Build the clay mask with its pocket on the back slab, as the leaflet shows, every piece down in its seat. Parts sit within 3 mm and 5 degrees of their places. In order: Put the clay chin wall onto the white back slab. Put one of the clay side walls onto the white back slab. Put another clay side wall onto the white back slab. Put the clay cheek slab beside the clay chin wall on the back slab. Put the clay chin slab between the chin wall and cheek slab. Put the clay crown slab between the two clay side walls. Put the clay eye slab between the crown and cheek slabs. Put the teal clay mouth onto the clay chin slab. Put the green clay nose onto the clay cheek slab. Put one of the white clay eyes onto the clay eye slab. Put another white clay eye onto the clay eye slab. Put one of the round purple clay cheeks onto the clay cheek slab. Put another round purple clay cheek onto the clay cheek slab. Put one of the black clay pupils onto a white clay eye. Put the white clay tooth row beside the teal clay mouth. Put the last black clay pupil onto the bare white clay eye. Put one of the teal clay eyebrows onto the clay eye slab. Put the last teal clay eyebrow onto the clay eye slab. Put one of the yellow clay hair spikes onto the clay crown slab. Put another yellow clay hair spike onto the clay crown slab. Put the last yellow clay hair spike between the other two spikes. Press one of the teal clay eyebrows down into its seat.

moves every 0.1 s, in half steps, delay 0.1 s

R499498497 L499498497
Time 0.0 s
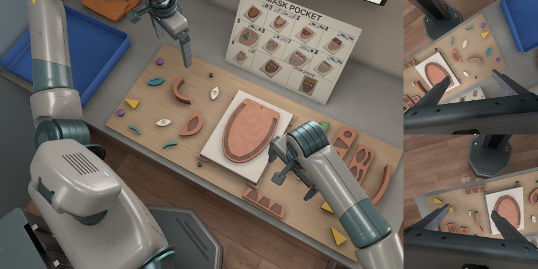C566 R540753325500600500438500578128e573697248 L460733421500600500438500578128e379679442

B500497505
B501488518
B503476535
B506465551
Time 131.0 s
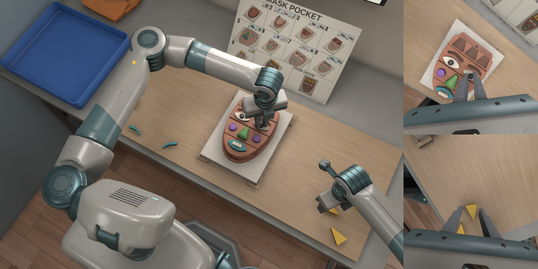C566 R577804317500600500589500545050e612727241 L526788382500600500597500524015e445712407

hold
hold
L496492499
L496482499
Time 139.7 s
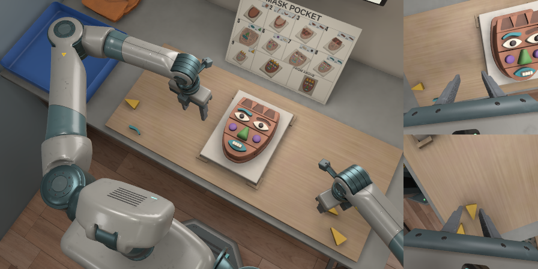C566 R576804317500600500589500545050e612727241 L467786394501600500583500444065e389708415

L333546489499504502500
L333548489499506502500
L334546489499506502500
L339546489499506502500
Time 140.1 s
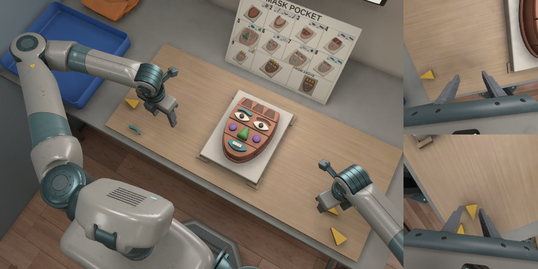C566 R576804317500600500589500545050e612727241 L440794393501600500581500442068e361713408

L349544490
L376540491500504500500
L412536493
L446526496
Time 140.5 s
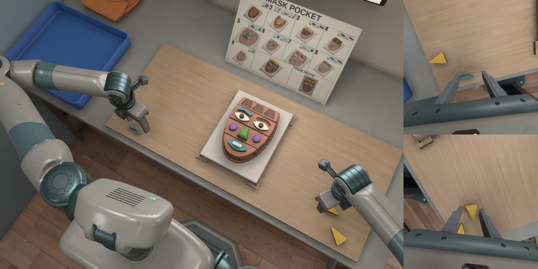C566 R576804317500600500589500545050e612727241 L417801391501600500580499440068e335716392

L475514498
hold
hold
hold
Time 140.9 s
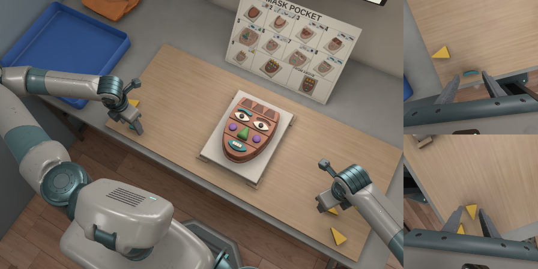C566 R576804318500600500589500545050e612727241 L412804391500600500580500439068e329717387

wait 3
L501500498
hold
hold
L503510499
L504520499
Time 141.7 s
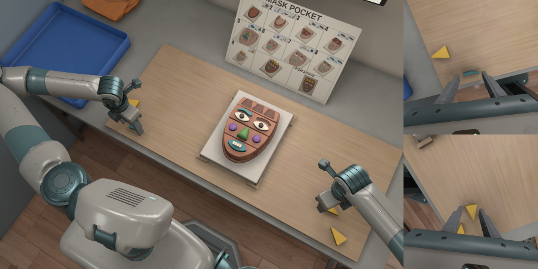C566 R576804317500600500589500545050e612727241 L412804391500600500580500439068e330717387

L503528499
L503528499500502500500
L501520498
L499512497
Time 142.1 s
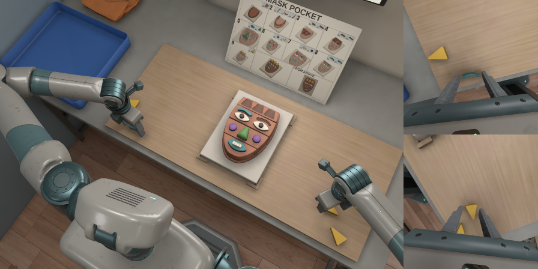C566 R576804318500600500589500545050e612727241 L413808391500600500579500439068e331718388

hold
L501500498500500500481
hold
hold
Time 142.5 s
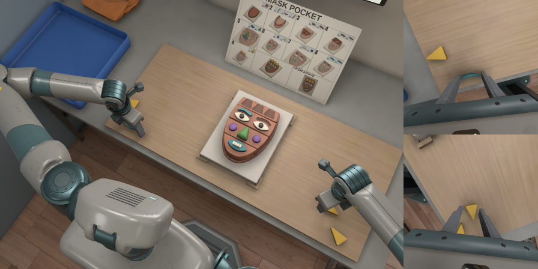C566 R576804317500600500589500545050e612727241 L413809391500600500579500439053e331719389

hold
hold
L498492499502500501495
L501482498
L511464498e513486511
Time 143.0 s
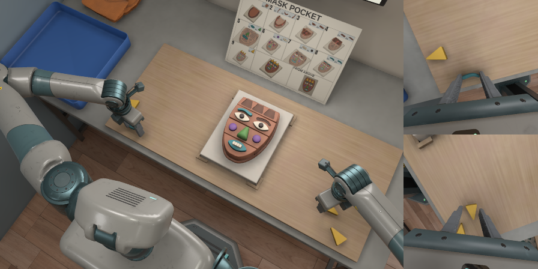C566 R576804317500600500589500545050e612727241 L413809391500600500579500439053e331719389

L530450498500498500500e528480524
L569444496
L608444495500496500500
L638446493
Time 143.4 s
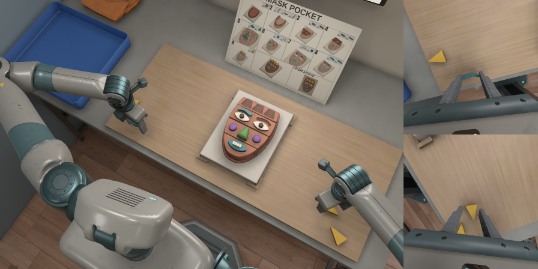C566 R576804317500600500589500545050e612727241 L419802391500600500580500439053e335716392

L655446492500496500500
L661446492500496500500e675476586
L662446490500496500500e679470570
Re501496503 L662446490501496498500e677468557
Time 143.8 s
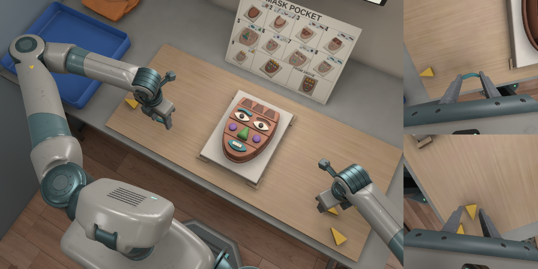C566 R576804318500600500589500545050e612727241 L444793390499600500581501441053e359714407

L662448490499496497500e675470539
L664446491499496497500
L664448491501494498500
L664452491
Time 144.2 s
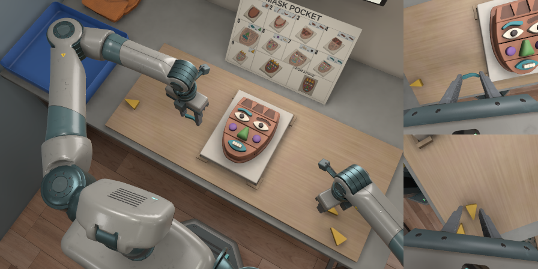C566 R576804317500600500589500545050e612727241 L471785389499600500582500443053e388708415

L664458491501496498500
L666468492501496498500e660482485
L666478492501496498500e663488474
L663494493501496498500e655498467
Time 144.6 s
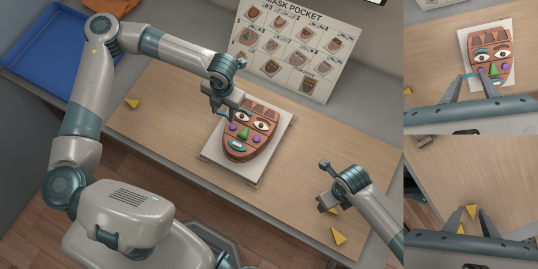C566 R577804317500600500589500545050e612727241 L498778388499600499584501446053e415705415

L654508494501496498500e645512461
L628524496501496496500e619522463
L601534497
L562536498
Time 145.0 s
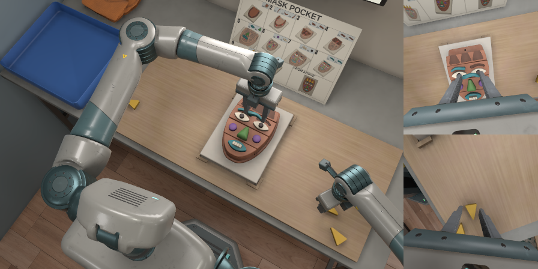C566 R577804317500600500589500545050e612726241 L523780387499600499585501448053e440705409

L532532500
hold
hold
hold
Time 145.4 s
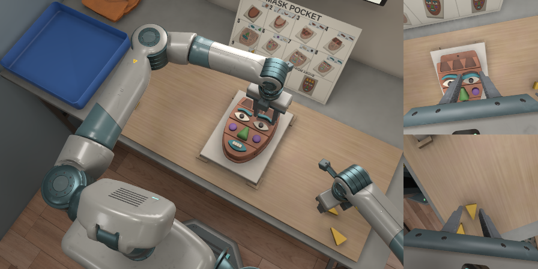C566 R576804317500600500589500545050e612726241 L529785387500600500585500448053e447708406

L496500499
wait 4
L496498501
L494498500
hold
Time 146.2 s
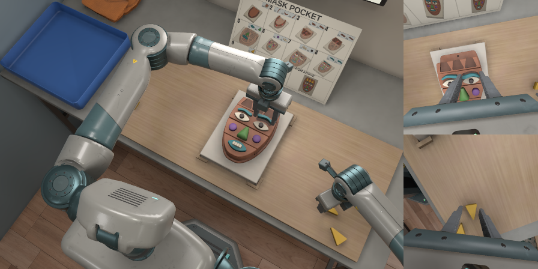C566 R577804317500600500589500545050e612726241 L529785387500600500585500448053e447709407

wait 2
L498498499
hold
R498502499 L498502499
R496510499 L498510499
R496518499 L498516499
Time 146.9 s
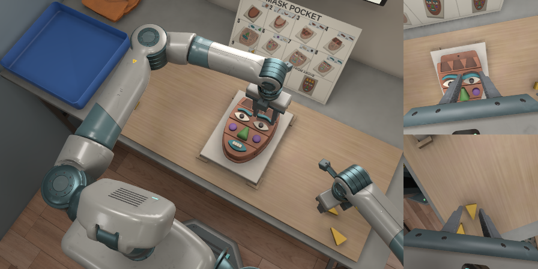C566 R577804317500600500589500545050e612727241 L529785387500600500585500448053e446709407

R496522499 L498520499
R498520499 L498518499
R498518499 L496514499
R497512501 L496512499
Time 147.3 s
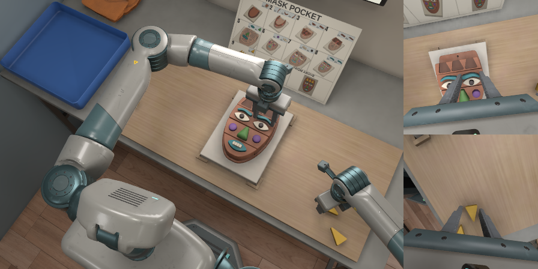C566 R576807317500600500589500545050e612728241 L529788387500600500585500448053e447711407

R497508501 L496510499
L496508499
R498500499
hold
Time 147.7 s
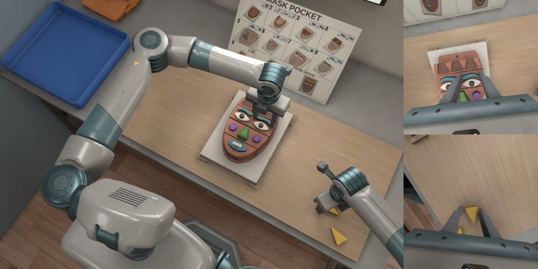C566 R576809318500600500589500545050e612729241 L529790387500600500585500448053e446712407

hold
R498498499500500500480 L496500499500500500510
L496500499500500500505
hold
L498498499
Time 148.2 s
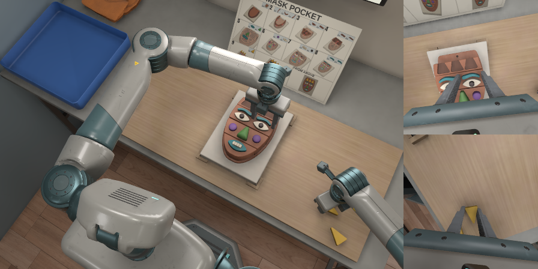C566 R576810317500600500589500545035e612729241 L529791387500600500585500448058e446712407

R496494499 L498492499
R496486499500500500494 L498484499
R492470506500496500500 L494466500500498500500
R485452518500490500500 L484444503500494500500
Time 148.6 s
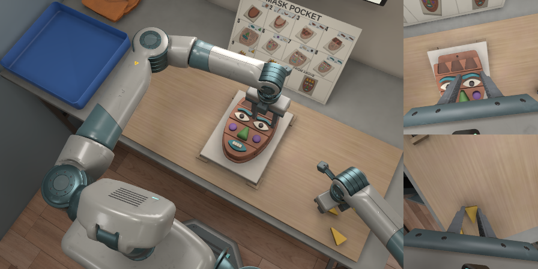C566 R576809317500600500589500545035e612729241 L529790387500600500585500448058e446712407

R468440544500474500500 L454434511500480500500e459456515
R446436577500454500500 L407438523500458500500
R424436605500436500500e496488640 L366458534500438500500
R411438624501426498500 L340478540500428500500
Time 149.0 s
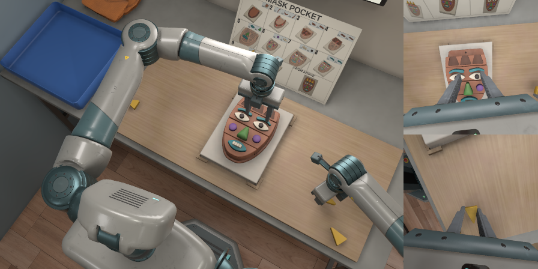C566 R571800325499600500581500559035e612727248 L521780389500600500592500460058e440706409

R406438630501422498500 L331498541500424500497
R406438630501420498500 L331512541499422502500
R406438630500420500500 L332524539497422501500e339510514
R407438629502420501500 L334532538497422501500
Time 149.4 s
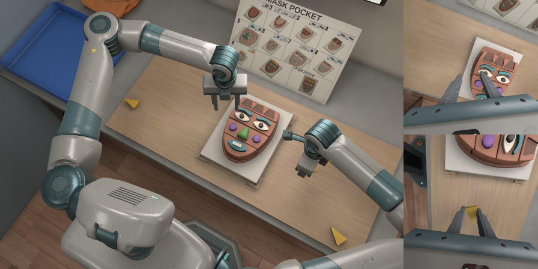C566 R556790346500600500548500588035e609725276 L494780396501600501600499501055e415704415

R406440630502420501500 L334538538497424501497
R406442632502418501500 L334542538499424502500
R403454634502418501500 L336542539499424502500
R402468637503416499500 L336542539499424502500
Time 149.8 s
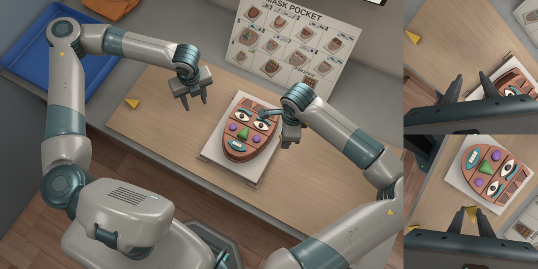C566 R541781368500600499504501600035e599720301 L468786403501600500590500544052e387707415

R404486636503416499500 L336542539499426502500e341524451
R405500634503418499500 L339542537499426502500e348520443
R413514622502424501500 L339542537499426502497e354516433
R429528602502436501500 L340542535501424503500e361520424
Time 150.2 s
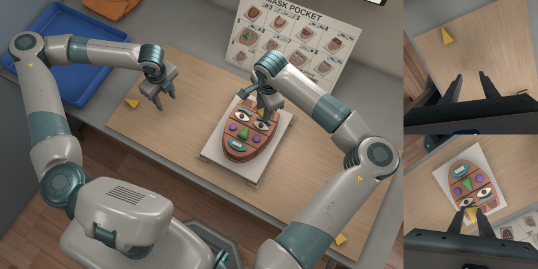C566 R526778391500600499458501591035e582717323 L441793409500600500564500577050e360711407

R448532577504452499500 L348538534502428501500e374514423
R468532548504468499500 L364536531502436501500
R483524526504482499500 L392532524502450501500
L426528517499466502500
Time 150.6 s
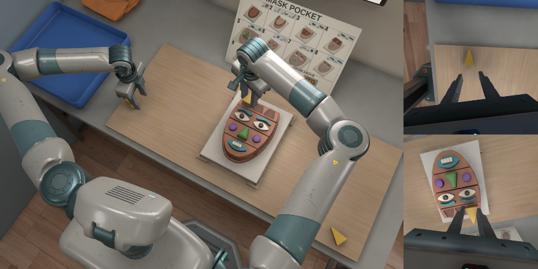C566 R516783403500600500435500576035e569719335 L417800415501600500529500596049e338714395

L457520508499480502500
L480512504
R501500498
hold
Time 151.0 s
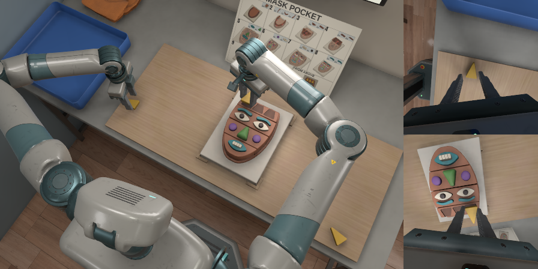C566 R516785404500600500433500575035e567720336 L409804417500600499517501598049e332715389

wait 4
R504498495 L505496498
L506496496
hold
hold
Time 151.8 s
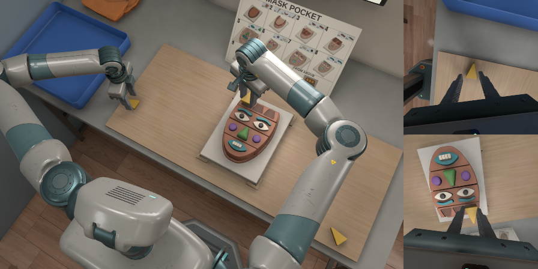C566 R516785404500600500434500575035e568720335 L409804417500600500517501598049e332715389

hold
R501506496500498500500 L501506498
R501514496 L503514499
R503520497 L503522499
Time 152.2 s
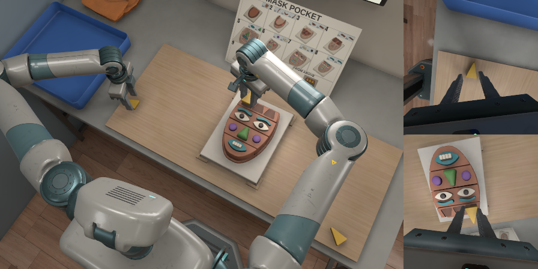C566 R516785404500600500433500574035e568720335 L410804417500600500517500598049e332715390

R503520497 L501522498
R501518496 L501520498
R501514496 L499516497
R499512496 L501510498
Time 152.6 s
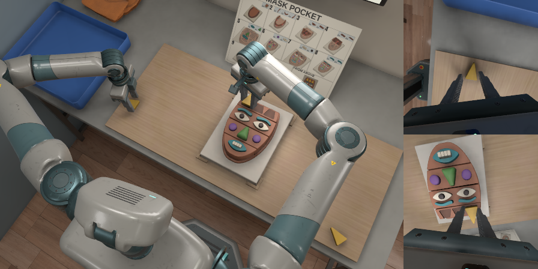C566 R517789404500600500433500574035e568722335 L410808417500600499518501598049e333716390

R501510496 L501506498
hold
hold
R501500498
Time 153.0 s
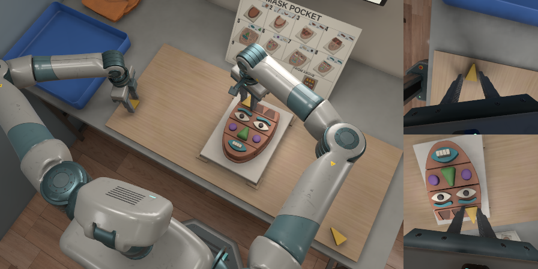C566 R517790404500600500433500574035e568723335 L410810417500600500517500598049e333717390

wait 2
R501500498500500500510 L501496496502500501481
R501498498500500500506
hold
L499498497
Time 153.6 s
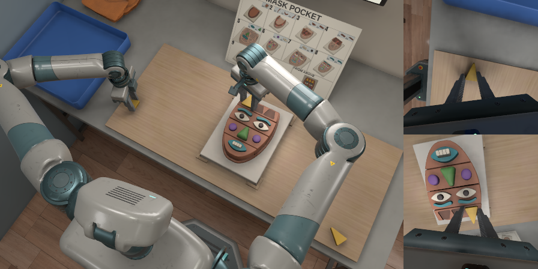C566 R517791404500600500433500574041e568723335 L410809417500600500518500598035e333717390

R499492496 L499492497
R501484496 L501484498500500500494
R506466487 L514468496500504500500
R516444472 L535452491500512500500
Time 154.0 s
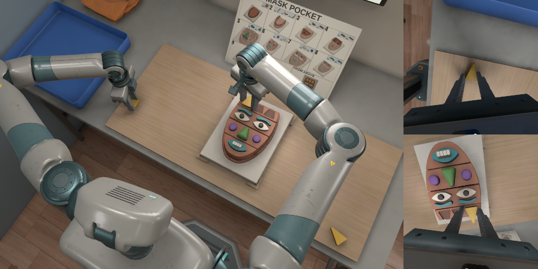C566 R517789404500600500433500574041e568723335 L410808417500600500518500598035e333717390

R533436442500502500500 L571442484500526500500
R557444403500506500500 L612440475500542500500e586484564
R575464374499508502507 L643446471500552500500e614478580
R586482356499508502500 L659450468500558500500
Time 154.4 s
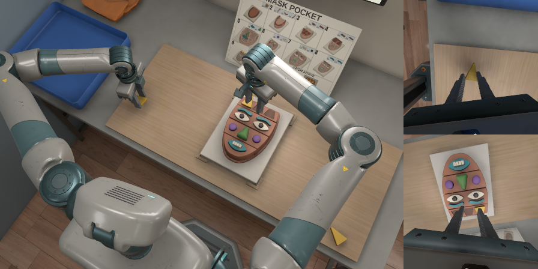C566 R522780394501600501434500575041e575718330 L422800415500600500532500595035e338715395

R588498350497508501509 L664452468500560500500
R586506348497508501500e596502375 L662452465500560500500
R586518348498508499506 L662452465500560500500
R586528350497508501500 L662454465500560500500
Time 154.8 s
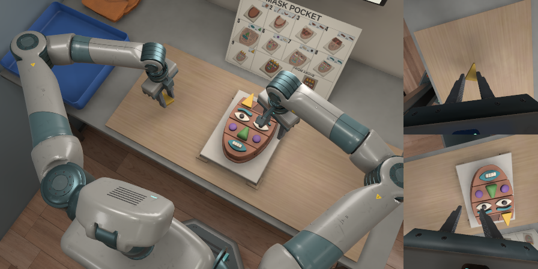C566 R537780371500600501438499578061e593718311 L448792410499600500562500579035e361712408

R586538350497508501507 L662452465500560500500e667476539
R585542352497508501500 L664452466501560498500e669474527
R585544352498508499500 L664452468501560498500e666470515
R583544351498508499500 L662454467501560498500
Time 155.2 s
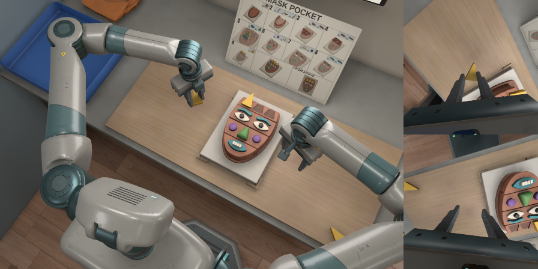C566 R551786347500600501441499581068e606720286 L475785405499600500585501553035e388708415

R585542354498508499500 L664458468501560498500
R582542355497508501500 L664468466501560498500
R582542355498508499500 L664482466501562498500e665498475
R582542355498508499500 L664496466501562498500e665504464
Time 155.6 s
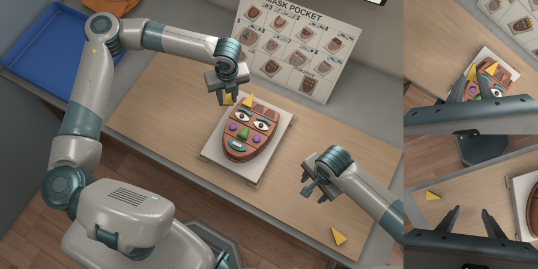C566 R565793324500600501445499583068e612723257 L502779400499600500598501522035e415704415

R577540362498506499500 L655510469501558498500
R571538374498506499500 L638524474501552498500
R556534399 L606532480501540496500
R537530428498504499500 L572534489501528496500
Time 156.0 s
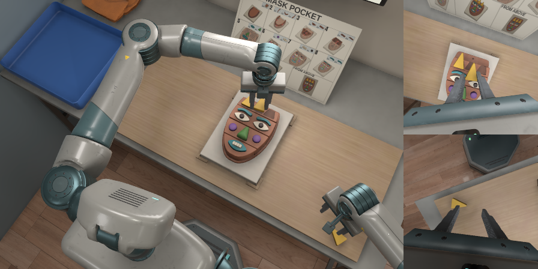C566 R578800302500600500448500585068e611721227 L527781395498600500599502489035e441706409

R521522458 L538526494
L515516501501506498500
R503504492
hold
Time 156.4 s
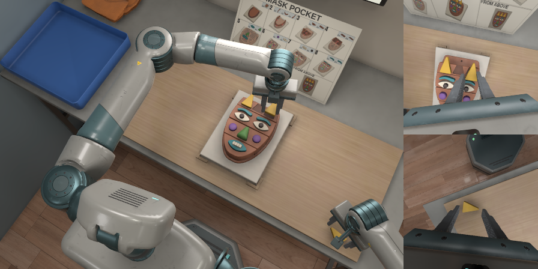C566 R582804295500600500449500586068e608720216 L534785394500600500598500480035e450709405

hold
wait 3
R496498501 L496498501
R493498502 L493498502
hold
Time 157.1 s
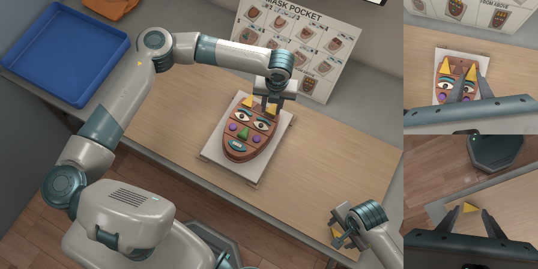C566 R582804295500600499449500586068e608720216 L534785394500600500598500480035e450710405

hold
hold
hold
R498506499 L496506499
R496514499 L496514499
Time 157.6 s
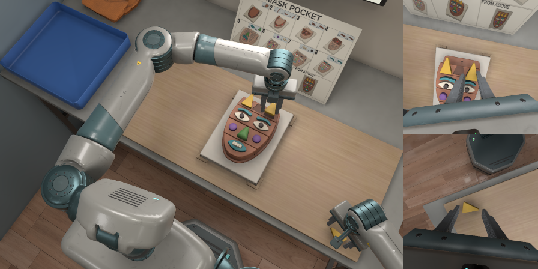C566 R581804295500600499449500586068e608720216 L534785394500600500598500480035e450710405

R496520499 L496518499
R496522499 L498518499
R498518499 L498516499
R498514499 L498514499
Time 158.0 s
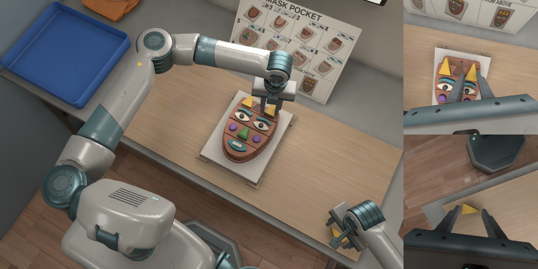C566 R581807295500600499449500586068e608721217 L534788394500600500598500480035e450711405

R498510499 L496512499
L496508499
L496506499
hold
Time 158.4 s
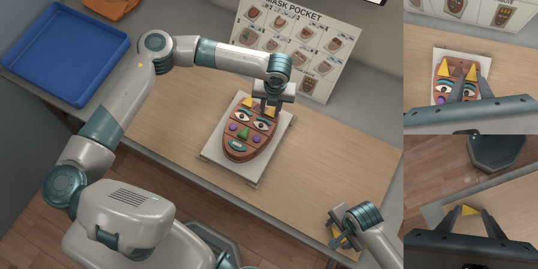C566 R581809295500600499449500586068e608722217 L534790394500600500598500480035e450713405

hold
R498498499503500499480 L498500499500500500510
L498500499500500500506
hold
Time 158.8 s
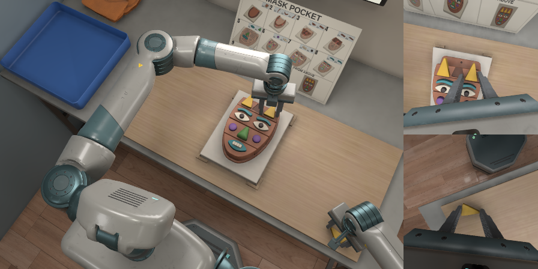C566 R581809295500600500449500586053e608722217 L534791394500600500598500480045e450713405

R498498499500500500500
R498494499 L496492499
R497486501500500500493 L496486499e504488499
R493472508500504500504 L490470499
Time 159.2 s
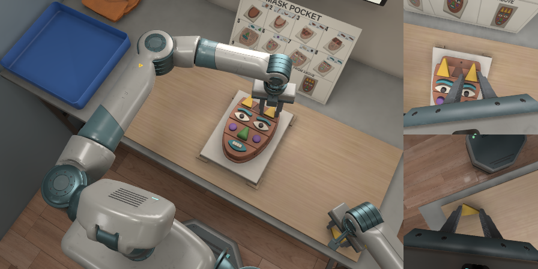C566 R581809295500600500449500586053e608722217 L534790394500600500598500480041e450713405

R486454521500506500500 L480452502
R472446550500514500500 L451440508
R453446585500524500500 L411438518
R438450618498534499500e527516653 L372450528e384466540
